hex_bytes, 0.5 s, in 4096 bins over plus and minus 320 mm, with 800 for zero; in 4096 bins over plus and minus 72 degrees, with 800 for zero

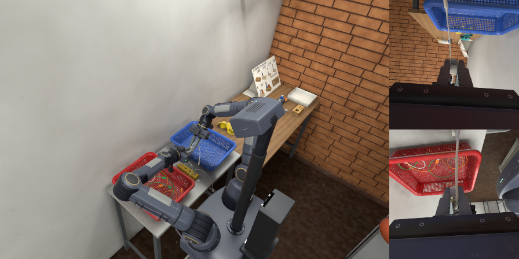R 51 1075 1076, -40 79 -47, 77 0 -64, 14. L 37 1090 1059, 60 37 71, -76 0 65, 14. Base. Camera 2157, 4 66 75, 100 -6 0

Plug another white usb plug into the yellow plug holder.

8008008007FD7FF801FFF8007FF7F5800800800B9B800800800
